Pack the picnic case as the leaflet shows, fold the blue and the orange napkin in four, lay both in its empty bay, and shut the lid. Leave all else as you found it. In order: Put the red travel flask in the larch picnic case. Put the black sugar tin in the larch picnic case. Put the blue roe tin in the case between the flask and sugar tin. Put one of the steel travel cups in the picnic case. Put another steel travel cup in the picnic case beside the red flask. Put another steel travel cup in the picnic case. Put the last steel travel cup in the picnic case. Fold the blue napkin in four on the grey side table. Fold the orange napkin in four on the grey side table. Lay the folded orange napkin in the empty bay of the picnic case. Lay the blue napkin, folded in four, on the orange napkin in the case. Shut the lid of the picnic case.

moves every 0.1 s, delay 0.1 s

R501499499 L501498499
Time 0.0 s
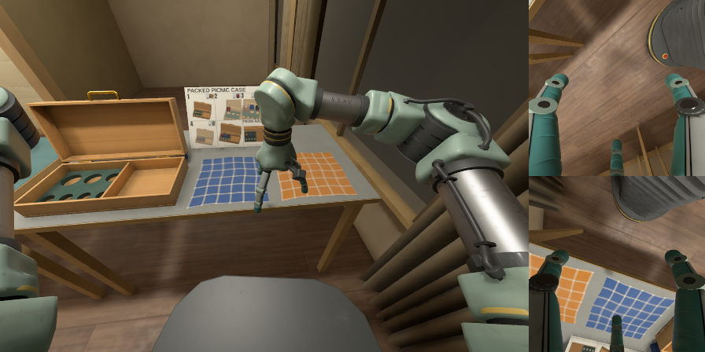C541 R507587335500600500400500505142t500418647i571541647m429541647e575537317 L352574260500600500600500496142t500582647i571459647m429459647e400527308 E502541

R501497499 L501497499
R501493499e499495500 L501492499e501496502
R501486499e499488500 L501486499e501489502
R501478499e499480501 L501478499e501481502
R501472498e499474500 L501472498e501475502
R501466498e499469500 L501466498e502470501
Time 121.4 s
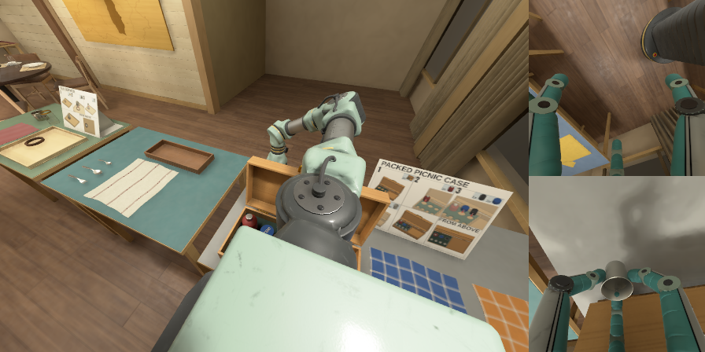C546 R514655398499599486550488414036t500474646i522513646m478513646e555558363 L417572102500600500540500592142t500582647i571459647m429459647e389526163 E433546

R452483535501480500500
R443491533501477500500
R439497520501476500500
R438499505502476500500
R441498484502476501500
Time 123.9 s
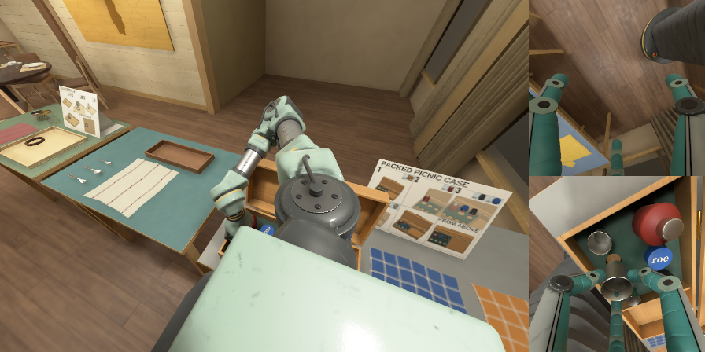C546 R485656319513599496597488522036t500474646i522513646m477513646e515566371 L418573102500600500540500592142t500582647i571459647m429459647e389526164 E433546

hold
R503502498500499500500
hold
hold
hold
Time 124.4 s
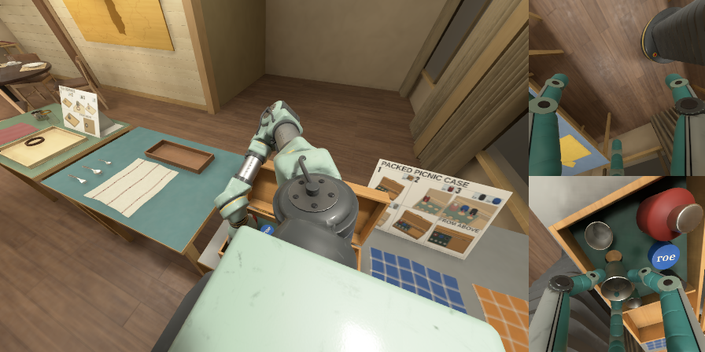C546 R486659317513599496596488524036t500474646i522513646m477513646e514567371 L418573102500600500540500592142t500582647i571459647m429459647e389526164 E433546

hold
hold
R501499501
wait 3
R501510499
R501520498500500501500
R501525498
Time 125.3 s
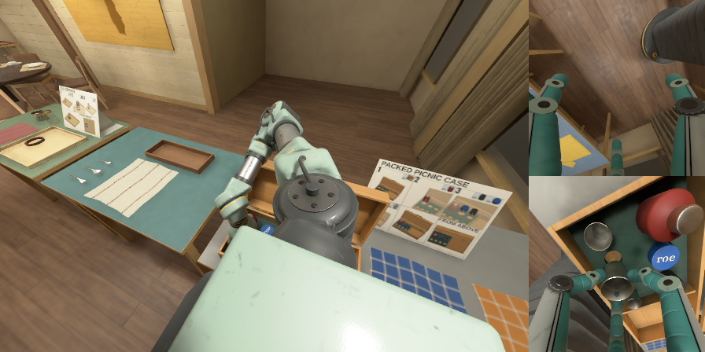C546 R486660317513599496596488524036t500474646i522513646m477513646e514568371 L418573102500600500540500592142t500582647i571459647m429459647e389526164 E433546

R501523498500500502500
R501518499
R501516499
R501514500
R500513500
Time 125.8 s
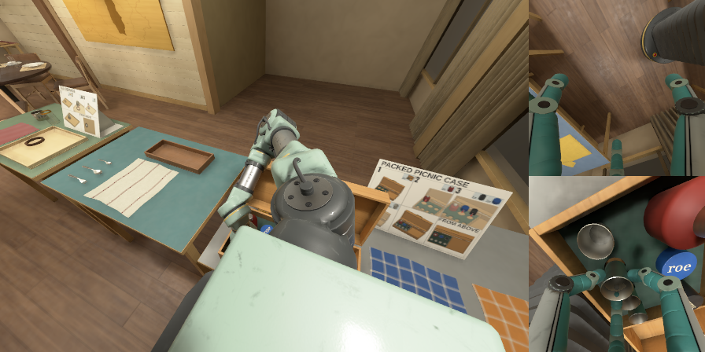C546 R486669317512599496597490524036t500474646i522513646m477513646e512573370 L418573102500600500540500592142t500582647i571459647m429459647e389526164 E433546

R501512500
R501512500
hold
R501504499
hold
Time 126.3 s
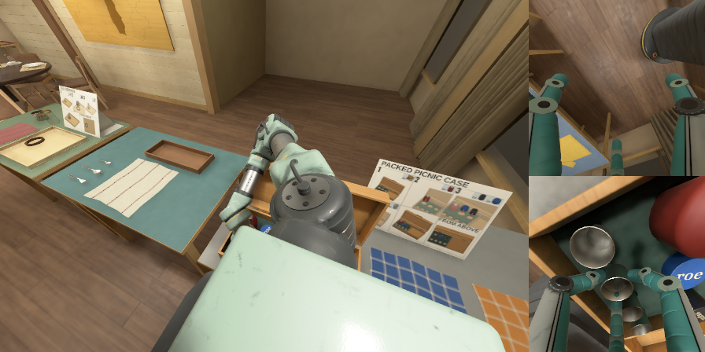C546 R486674317512599496597490524036t500474646i522513646m477513646e511576369 L418573102500600500540500592142t500582647i571459647m429459647e389526164 E433546

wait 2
Rt500505498i494496498m506496498
Rt500499500i499500500m501500500
Rt500498500i501501500m499501500
Rt500497500i502501500m498501500
R501500500t500497500i503501500m497501500
hold
Ri502501500m498501500
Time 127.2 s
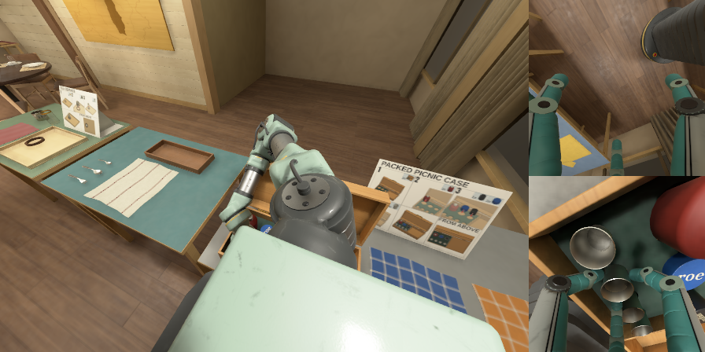C546 R486674317512599496597490524043t500470646i525515646m475514646e510577369 L418573102500600500540500592142t500582647i571459647m429459647e389526164 E433546

Rt500499500i502501500m498501500
R501491500
R501477500m499501500
R496463499500497500500t500496500i504502500m496503500
R488455497499490501500
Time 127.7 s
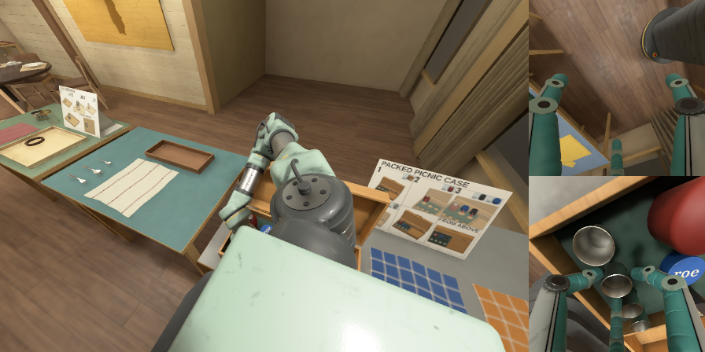C546 R486669317512599496596490524048t500468646i528516646m472516646e512574370 L418572102500600500540500592142t500582647i571459647m429459647e389526164 E433546

R480456496499484502500t500496500
R475463494498479502500
R472471493498476502500
R471476492498475502500
R471478492498475503500
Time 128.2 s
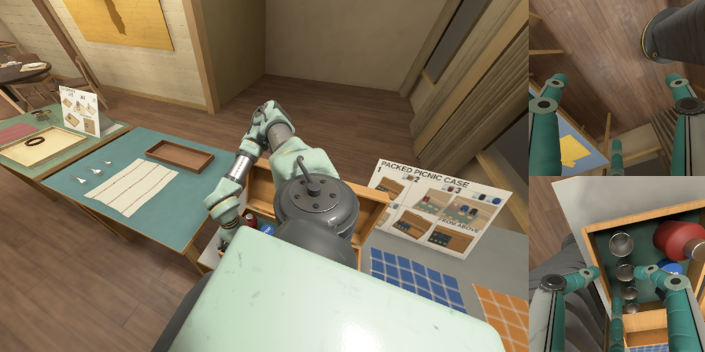C546 R476655315510599497587493550055t500464646i531518646m469518646e505566370 L418573102500600500540500592142t500582647i571459647m429459647e389526164 E433546

R471478491499476503500e465481495
R472477490499476503500
R472476488499476502500
R473474487498475502500
R474473486498475502500
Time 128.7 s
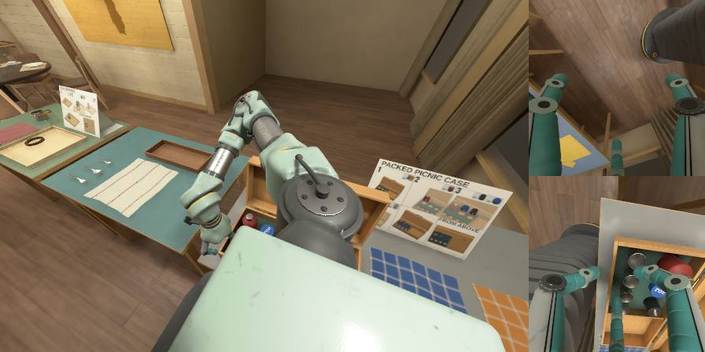C546 R466647311507600498568497573055t500464646i531518646m469518646e494560369 L418572102500600500540500592142t500582647i571459647m429459647e390526164 E433546

R475471485499475502500
R475470484499476502500
R476469484499476502500
R476469484499476502500
R476469484499475502500
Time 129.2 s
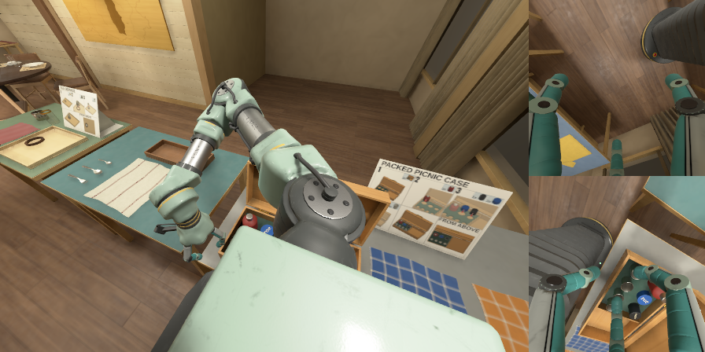C546 R454634305505600498536500593055t500464646i531518646m469518646e480548364 L418572102500600500540500592142t500582647i571459647m429459647e390526164 E433546

R477469484499475502500
R477469485499475502500
R477470485499475502500
R477470486500475502500
R477470486500476502500
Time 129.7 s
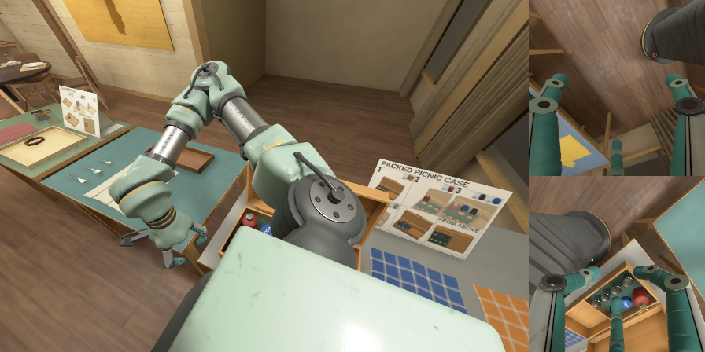C546 R444622299503600499502501600055t500464646i531518646m469518646e472538358 L418572102500600500540500592142t500582647i571459647m429459647e390526164 E433546

R477471487500476502500
R477471487500476502500
R478472488500476502500
R480474489500477501500
R483478490500480501500
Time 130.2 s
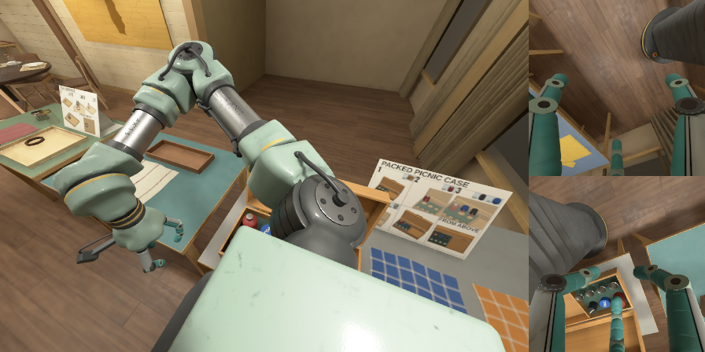C546 R434611294501600500469500595055t500464646i531518646m469518646e466528351 L418572102500600500540500592142t500582647i571459647m429459647e390526164 E433546

R487483493500485501500
R492489496500491501500
R497493498
hold
hold
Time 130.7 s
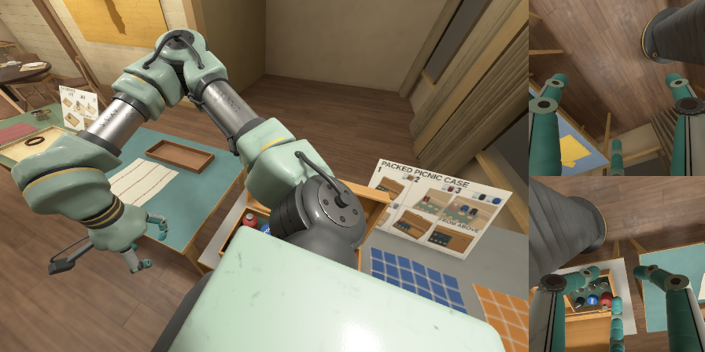C546 R431607292500600500456500590055t500464646i531518646m469518646e465525349 L418572102500600500540500592142t500582647i571459647m429459647e390526164 E433546

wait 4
R502500501
hold
hold
R502499501
L503498500
L504498499499501498500
L506497499498501497500
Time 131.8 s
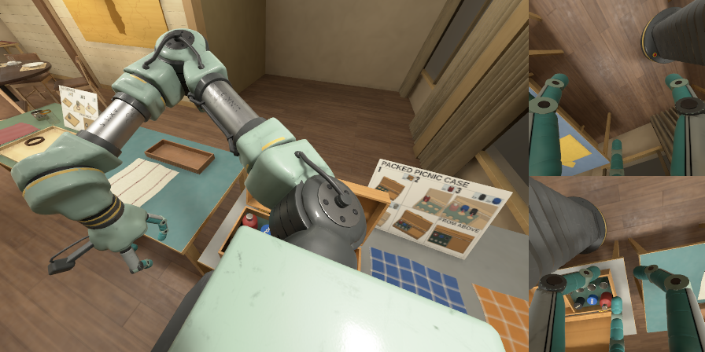C546 R431607292500600500456500590055t500464646i531518646m469518646e465525349 L418572102500600500540500592142t500582647i571459647m429459647e390525164 E433546

L508496498497502495500
L510495497497502493500e495514502
L512494497496503492500e494519501
L514493496495503490500e493523501
L516491495494504488500e494524500
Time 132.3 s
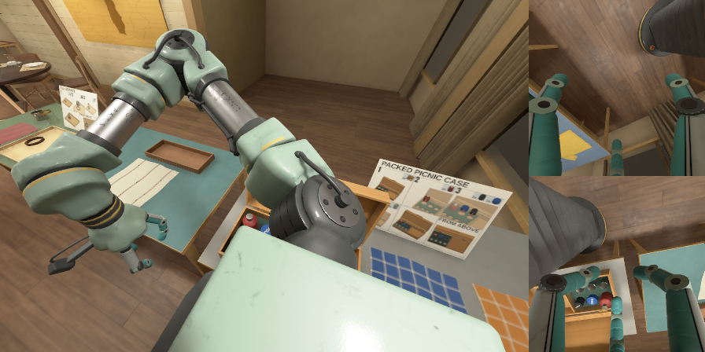C546 R431607292500600500456500590055t500464646i531518646m469518646e465525349 L421571100508600496542500591142t500582647i571459647m429459647e388531164 E433546

L517489495494504486500e494526501
L518487495494504484500e494528501
L519484496493504482500e494532501
L519481496493505481500e495534499
L519478498492506479500e496538498
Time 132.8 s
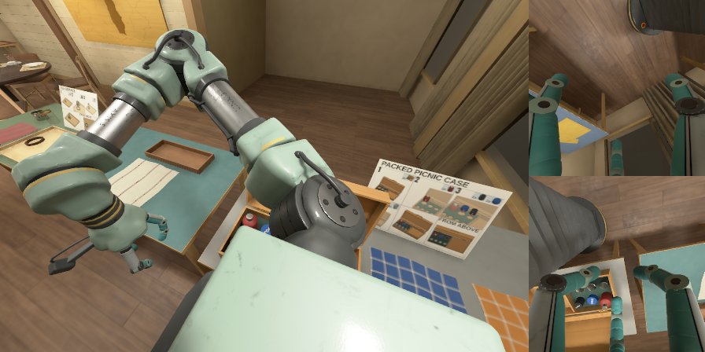C546 R431607292500600500456500590055t500464646i531518646m469518646e465525349 L428567098528595486547499588142t500582647i571459647m429459647e386542163 E433546

L518476499492506477500e497541498
L517474501492505475500e498545499
L515471503492505474500e500546497
Re499498498 L512469505493505472500e502547494
L509466508493504471500e505550494
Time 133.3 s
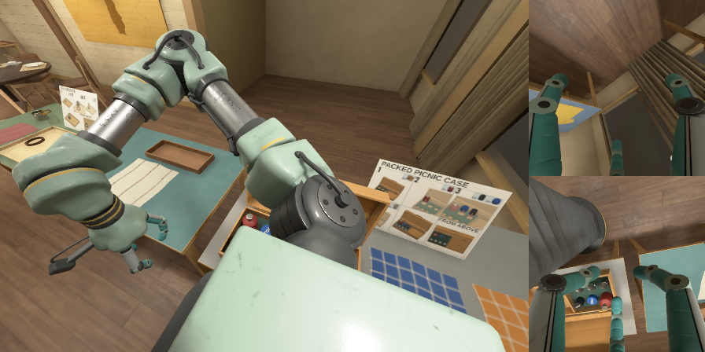C546 R431607292500600500456500590055t500464646i531518646m469518646e465525349 L435558097553581474552493585142t500582647i571459647m429459647e386555162 E433546

L505464511493504469500e508550492
L501464515493503468500e511552491
L497465519493502466500e513552492
L491466524493501465500e517552489
L486468528492500464500e520552488
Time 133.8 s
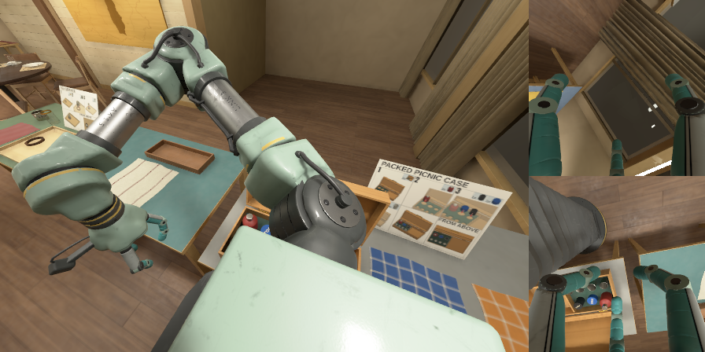C546 R431607292500600500456500590055t500464646i531518646m469518646e465524349 L437542102582545463550477583142t500582647i571459647m429459647e390578157 E433546

L481471532492498463500e524551485
L477475536492497463500e527549483
L473481540492495463500e531548481
L469488543491494463500e534545480
L466496546490493463500e537543479
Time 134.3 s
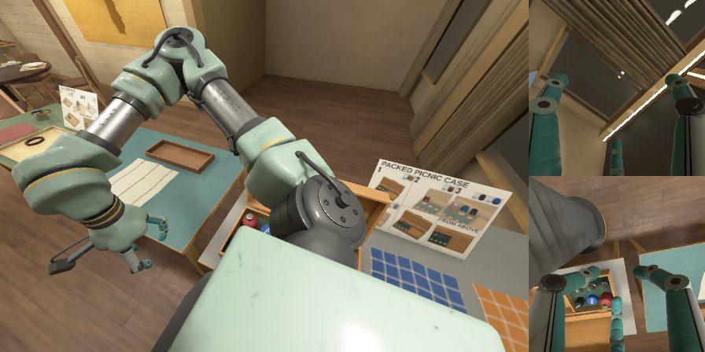C546 R431607292500600500456500590055t500464646i531518646m469518646e465524348 L429531114593500463535466587142t500582647i571459647m429459647e399595151 E433546

L464504549490492463500e540540478
L463514552489490463500e543537477
L464523553487489464500e545533475
L467533557484488466500e547529474
L477540570477489475500e539521479
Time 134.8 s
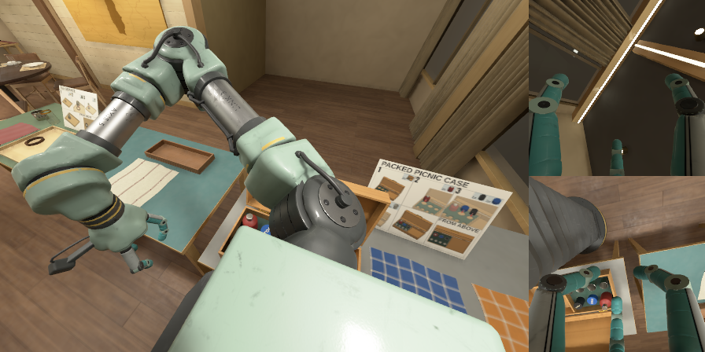C546 R431607292500600500456500590055t500464646i531518646m469518646e465524348 L412533136580444479504470595142t500582647i571459647m429459647e419613139 E433546

L493538583469492490500e522511489
L508534591464496504500e503502499
L518531592461499513500e491496506
L517534594461497517500e484493509
L503536603463487515500e478488511
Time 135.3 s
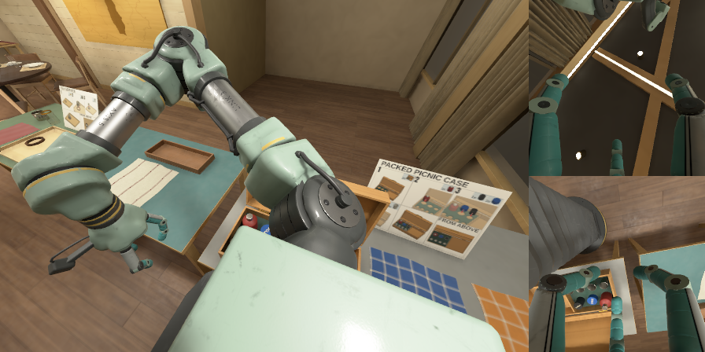C546 R431607292500600500456500590055t500464646i531518646m469518646e465524349 L410547166575434510493507600142t500582647i571459647m429459647e424616137 E433546

L481536610469474513500e473483511
L466537610475466514500e470476507
L467539595478469519500e469468501
L476543575477477524500e470462495
L487546555476485528500e473458491
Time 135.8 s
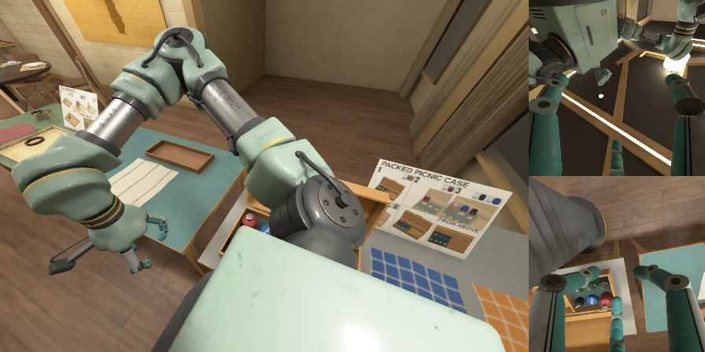C546 R431607292500600500456500590055t500464646i531518646m469518646e465524348 L403565212574465558458543580142t500582647i571459647m429459647e413607139 E433546

L497547540475492532500e474457492
L507547529475499536500e475457496
L513545519475506538500e475459501
L513543511476510539500e476460504
L509541503477511538500e478461505
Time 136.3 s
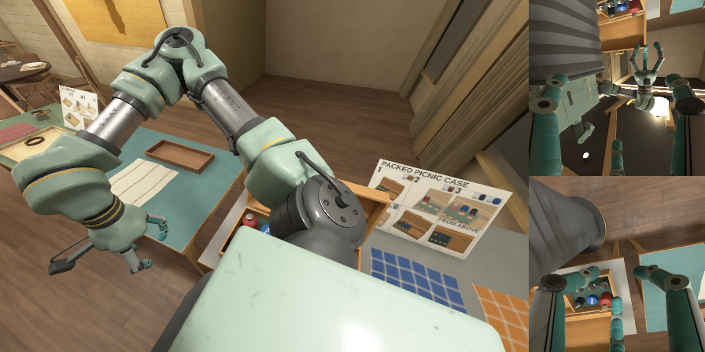C546 R431607292500600500456500590055t500464646i531518646m469518646e465524348 L403586226574520564434541563142t500582647i571459647m429459647e403591137 E433546

L502538496478511537500e481462504
L496534490480511535500e484463504
L491530485481510534500e487465503
L486525482482509532500e489466502
L483521480483509530500e491468501
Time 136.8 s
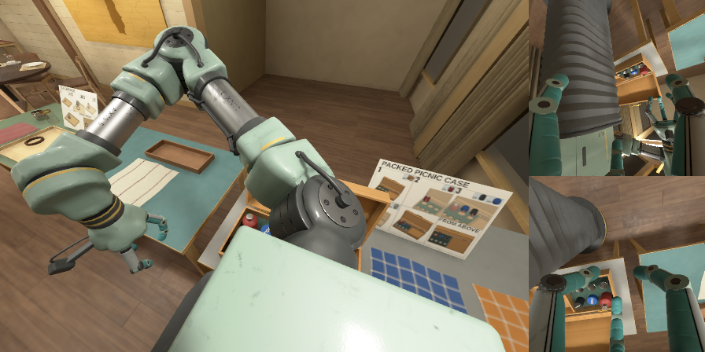C546 R431607291500600500456500590055t500464646i531518646m469518646e465524348 L402603223559570540427525564142t500582647i571459647m429459647e398576138 E433546

L481517479484508528500e492470502
L479513479486508526500e494473501
L479509480487507524500e495474501
L479505480488506522500e497478499
L480502481489505520500e497478501
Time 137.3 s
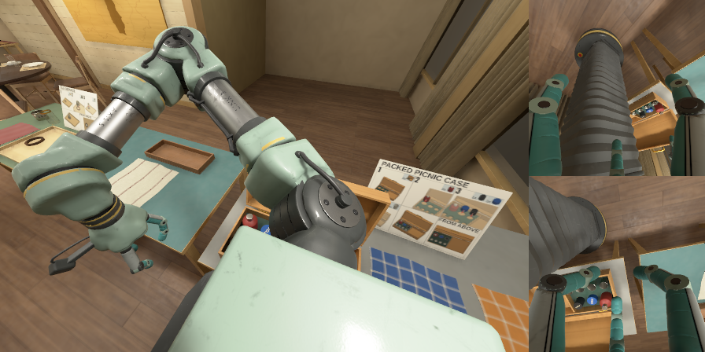C546 R431607291500600500456500590055t500464646i531518646m469518646e465524348 L394610215534592520428512568142t500582647i571459647m429459647e396567137 E433546

L482500482490505518500e498480500
L484499484491505516500
L486498486493504514500
L488497488494503512500
L490497490495502510500
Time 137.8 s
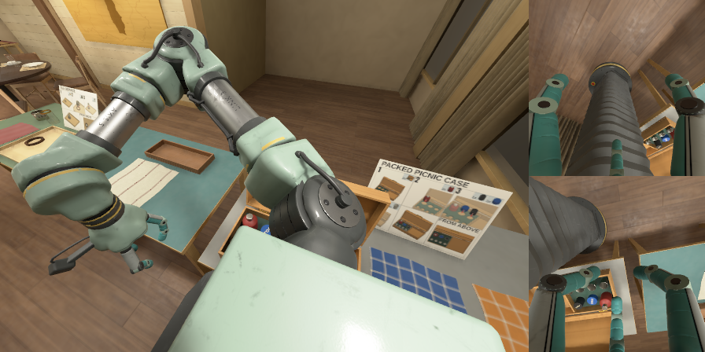C546 R431607291500600500456500590055t500464646i531518646m469518646e465524348 L385611207510599505431503572142t500582647i571459647m429459647e396559136 E433546

L492497492496502507500
L494497495497502505500
L497498497498501503500
hold
hold
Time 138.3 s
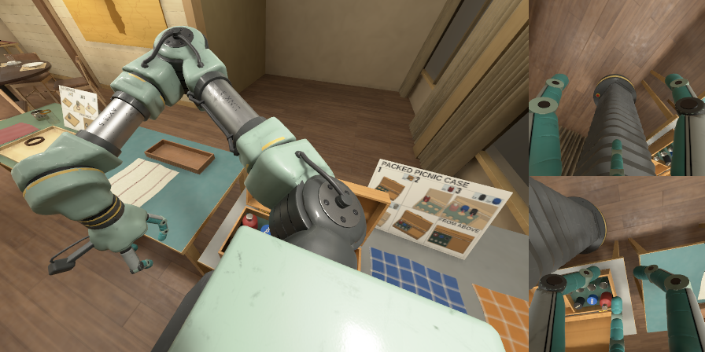C546 R431607292500600500456500590055t500464646i531518646m469518646e465524348 L381610204501600501432501574142t500582647i571459647m429459647e396557135 E433546

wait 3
L503498500
L503497500
hold
hold
L502498501
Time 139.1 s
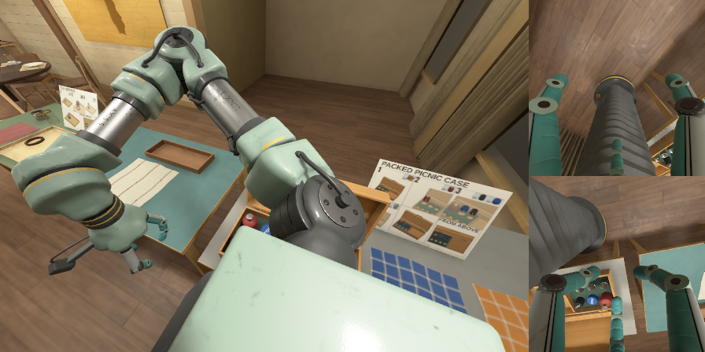C546 R431607292500600500456500590055t500464646i531518646m469518646e465524348 L382610204501600500432500574142t500582647i571459647m429459647e396557135 E433546

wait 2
B499501498
B494502491
B488505479
B480508466
L505497498500500501500 B474512454
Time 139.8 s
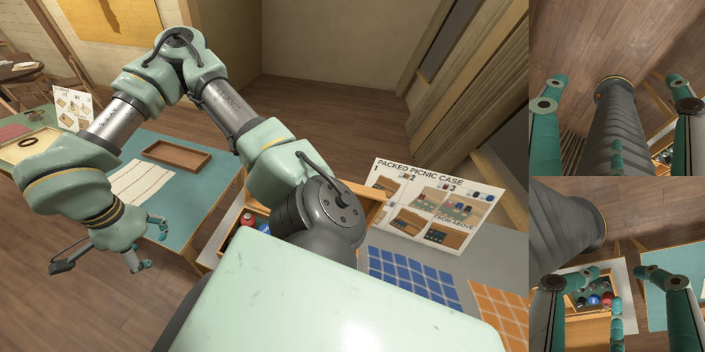C546 R431607291501600500456500590055t500464646i531518646m469518646e466524348 L382610204501600500432501574142t500582647i571459647m429459647e397556135 E433546

B467514444
L503498498 B463517435
B459519428
B456521423
B453522419
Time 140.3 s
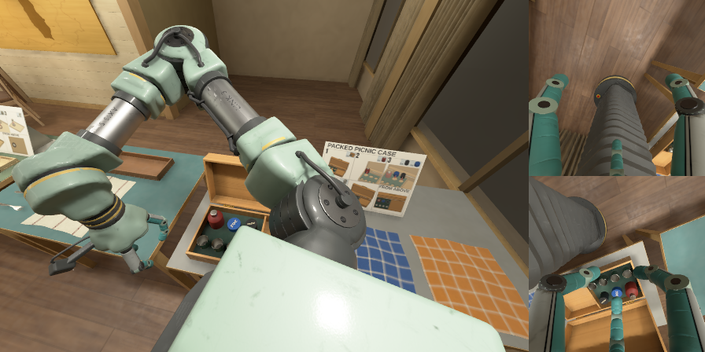C546 R431607291500600500456500590055t500464646i531518646m469518646e470524347 L382609204500600500432500574142t500582647i571459647m429459647e395556136 E433546

B453523417
B453523416
B454523419
B456521423
B460519429
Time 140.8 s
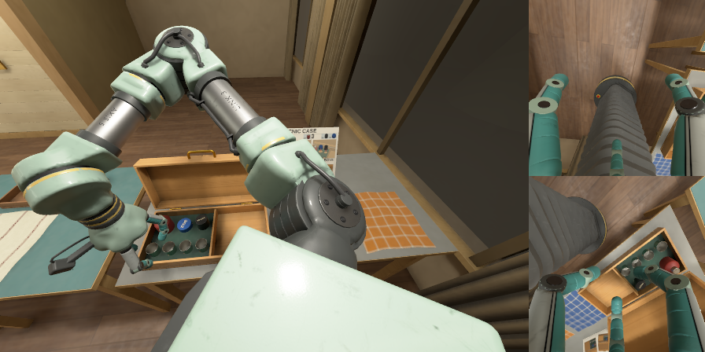C546 R431607291500600500456500590055t500464646i531518646m469518646e469524347 L381610204500600500432500574142t500582647i571459647m429459647e394557136 E433546

B464517436
B469514446
B475511456
B481508468
B488505480
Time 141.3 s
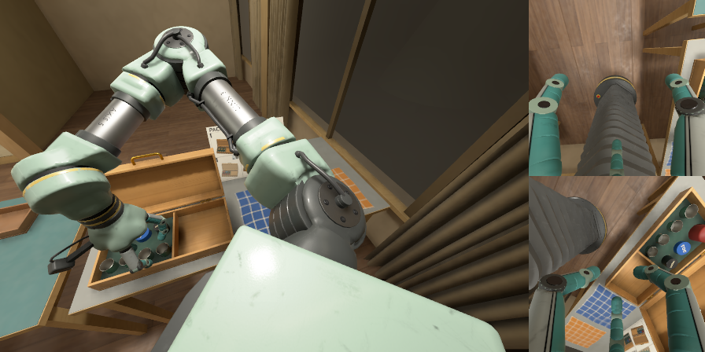C546 R430607292500600500456500590055t500464646i531518646m469518646e464524349 L381610204500600500432500574142t500582647i571459647m429459647e395557136 E433546

B495501491
B500497492
B502491483
B503484470
B504477458
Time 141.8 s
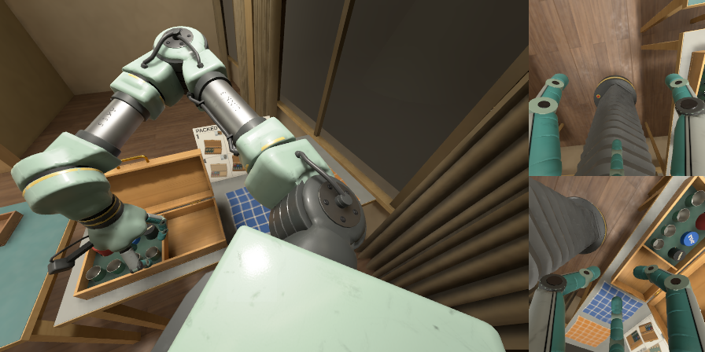C546 R430607292501600500456500590055t500464646i531518646m469518646e465524350 L381610205501600500432500574142t500582647i571459647m429459647e396557137 E433546

B504472448
B505467438
B505463430
B505459424
B505457420
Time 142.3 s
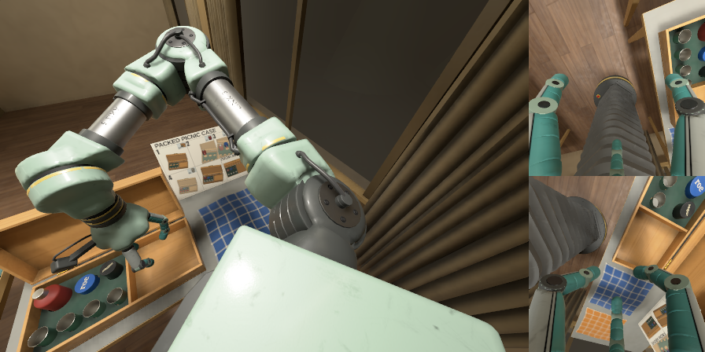C546 R431607292500600500456500590055t500464646i531518646m469518646e466524349 L382610205500600500432500574142t500582647i571459647m429459647e396556136 E433546

B505456417
B505456416
B505456417
B506457421
B506460426
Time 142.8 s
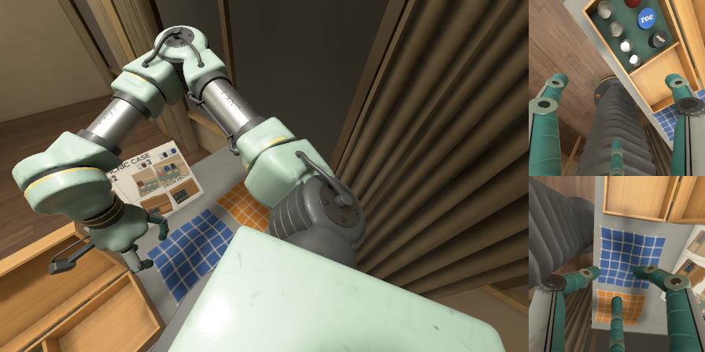C546 R431607291500600500456500590055t500464646i531518646m469518646e466524348 L382610204501600500432500574142t500582647i571459647m429459647e396556135 E433546

B505464432
B504469440
B504474450
B503479461
B502485472
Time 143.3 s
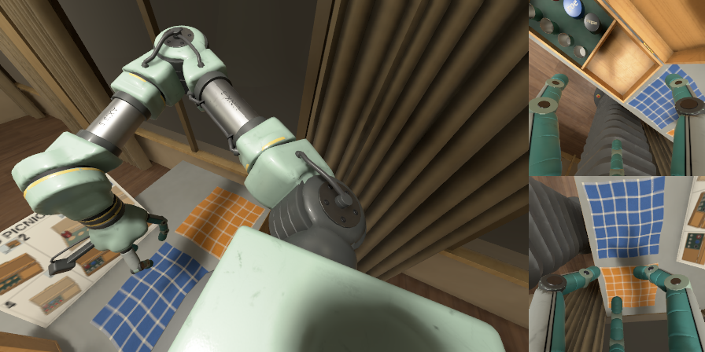C546 R431607291500600500456500590055t500464646i531518646m469518646e466524348 L382609203500600500432501574142t500582647i571459647m429459647e395556136 E433546

B501492485
hold
hold
hold
hold
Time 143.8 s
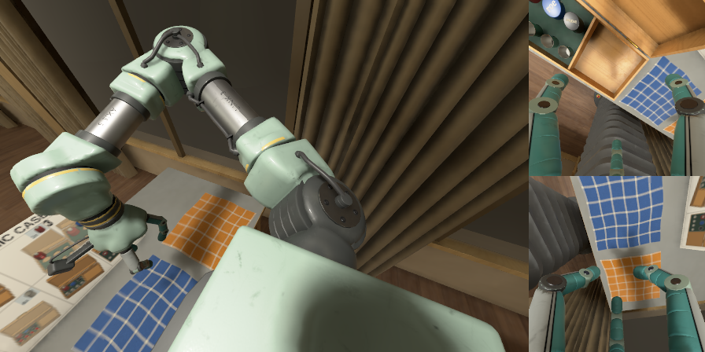C546 R431607291500600500456500590055t500464646i531518646m469518646e464524347 L381610204500600500432500574142t500582647i571459647m429459647e396557135 E433546

hold
hold
hold
R502502500e499504500 L502502500e499504502
R501508499e499510500 L501508499e499509502
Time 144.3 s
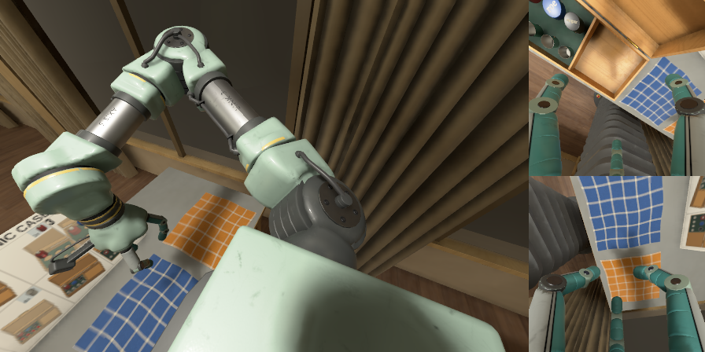C546 R431607292500600500456500590055t500464646i531518646m469518646e465524348 L382610204500600500432500574142t500582647i571459647m429459647e396557135 E433546

R501516499e499518500 L501516499e499518502
R501524500e499526500 L501524499e499524502
R501531500e498532500 L501530500e499530502
R502532500e498533500 L501531501e499532502
R502530500e498531500 L502529501e499531502
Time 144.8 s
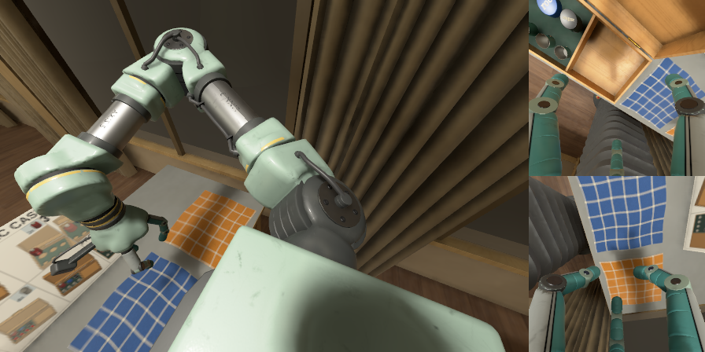C546 R431608292500600500456500590055t500464646i531518646m469518646e464527348 L382611204501600500432500574142t500582647i571459647m429459647e396559135 E433546

R502526500e499527500 L502526501e499528502
R501523500e500525500 L502523500e499525502
R501524500e500527500 L502524500e499526502
R501526500e500529500 L501526500e499528502
R501527500e500530500 L501527500e499529502
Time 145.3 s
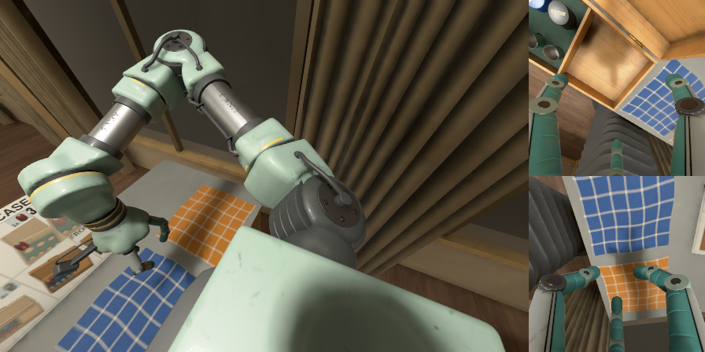C546 R431609292500600500456500590055t500464646i531518646m469518646e464527348 L382612204500600500432500574142t500582647i571459647m429459647e396559135 E433546

R502529500e500531500 L501529500e499531502
R501529500e500531500 L501529501e499531502
R502530500e499532500 L501529500e499532502
R501527500e500530500 L501527500e499529502
R502522500e501527500 L501522500e499527502
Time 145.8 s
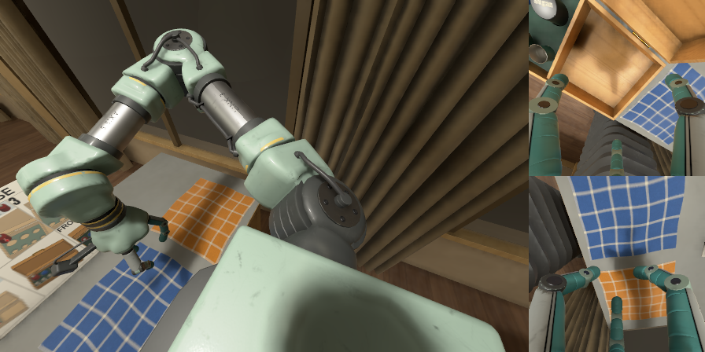C546 R431609291500600500456500590055t500464646i531518646m469518646e464525348 L381612204501600500432500574142t500582647i571459647m429459647e396557135 E433546

R501515500e502519501 L502514500e499519502
hold
R501502501
hold
hold
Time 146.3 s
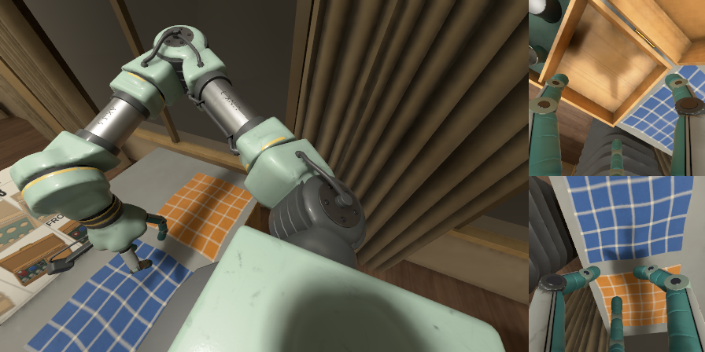C546 R431607291500600500456500590055t500464646i531518646m469518646e465524348 L382609204500600500432500574142t500582647i571459647m429459647e396556135 E433546

hold
E501500
E514500
R502499500 E539500
E573500
E607500
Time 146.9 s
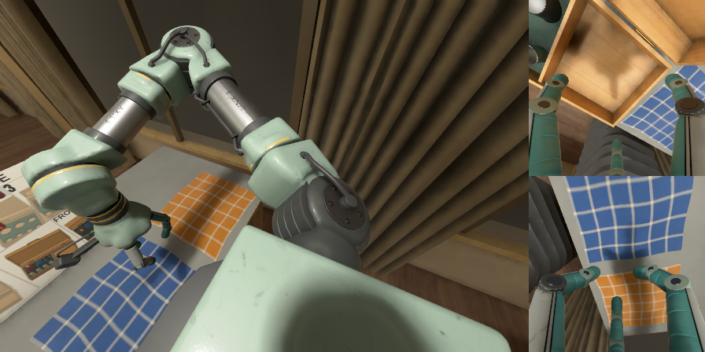C546 R436607297500600500464500593055t500464646i531518646m469518646e474524351 L380610213500600500438500579142t500582647i571459647m429459647e389556144 E438546

E634500
E650500
E654500
L501499500 E644500
E622500
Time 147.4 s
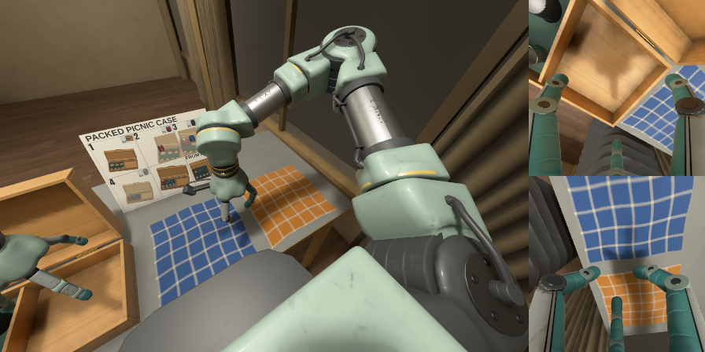C546 R494607322500600500532500595055t500464646i531518646m469518646e558524339 L398610294500600500503500600142t500582647i571459647m429459647e360556235 E478546

E589500
hold
hold
hold
hold
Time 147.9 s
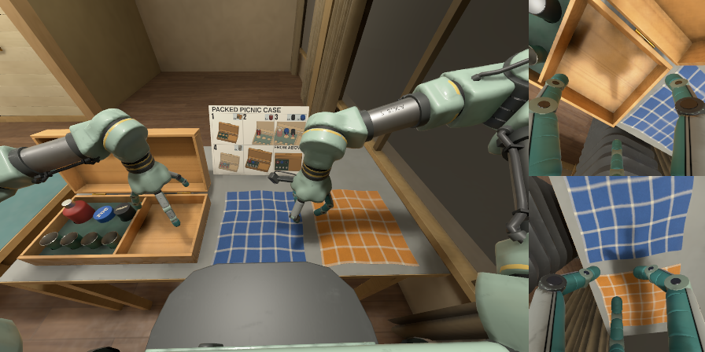C546 R529607317500600500565500576055t500464646i531518646m469518646e595524309 L429610327500600500540500592142t500582647i571459647m429459647e372556286 E499546

hold
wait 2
R496503496500497500500 L514502502500499500500t500494500i495503500m505503500
R490507492499494500500 L528504506500498500500t500488500i489506500m510506500
R483512488498489500500 L546508511500497500500t500488500i490506500m510506500
R478515486498487501500 L556510515500496500500t500491500i491505500m509505500
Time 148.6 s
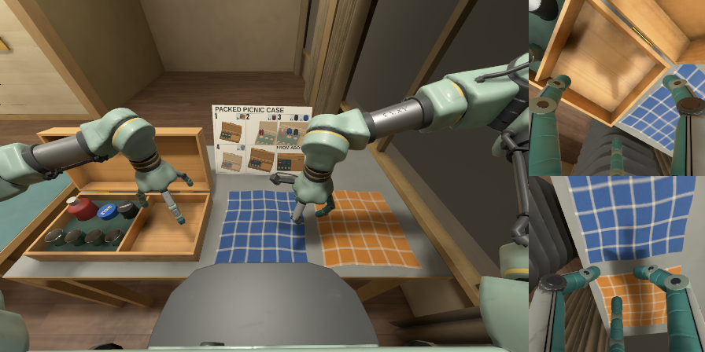C546 R528608316500600499562500578055t500464646i531518646m469518646e592525311 L434611329500600499539500592131t500574647i564463647m436463647e377558293 E500546

R475517484498485501500 L563513518500495500500t500494500i491506500m510505500
R474518482498484501500 L564514519500494500500t500495500i490506500m510506500
R473518481498483501500 L564516521501493500500t500495500i490506500m509506500
R472518481498483501500 L563517522501492500500t500494500i490505500m509506500
R472518481498483501500 L561518526501492500500t500493500i490505500m510506500
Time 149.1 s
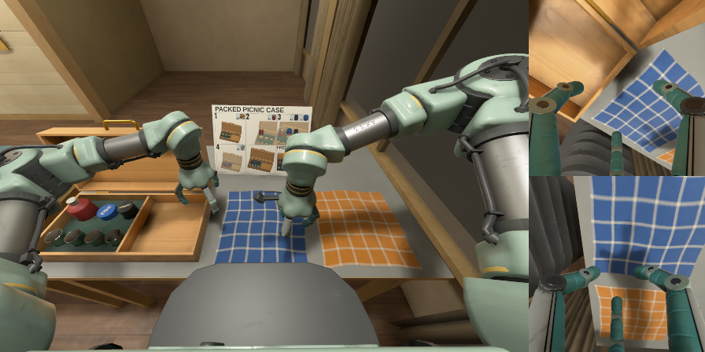C546 R517615310500600496544503590055t500464646i531518646m469518646e580530317 L458616336500600499532501595104t500563647i550471647m450471647e397563309 E500546

R472519481497483501500 L559519529500491500500t500492500i490506500m510505500
R472519481497483502500 L557518534501490500500t500491500i490506500m510505500
R472519481497483502500 L555518537501489500500t500491500i490506500m510506500
R473519482498484502500 L552517540501488500500t500491500i491505500m509505500
R474520482498484502500 L549516542501488500500t500491500i495503500m505503500
